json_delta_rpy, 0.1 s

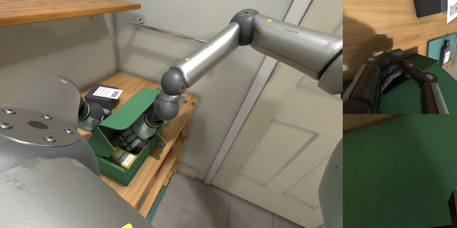R 604 -174 28, 52 4 -85, 8 99 10, 54, tips 0 -35 144, 23 36 146, 0 37 147, -23 27 146. L 706 -139 72, 10 -55 -83, -14 -83 54, 0, tips 0 8 145, 23 -4 146, 0 -7 148, -23 -2 146. Base. Camera 327 171 522, 28 -72 -63, -88 -45 13

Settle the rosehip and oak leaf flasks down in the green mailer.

{"right": {"grip": 0.31, "thumb": {"thumb_x": 0.0, "thumb_y": 1.7, "thumb_z": 0.1}, "middle": {"middle_x": 0.0, "middle_y": -0.8, "middle_z": -1.0}, "ring": {"ring_x": 0.0, "ring_y": -1.0, "ring_z": -0.8}}}
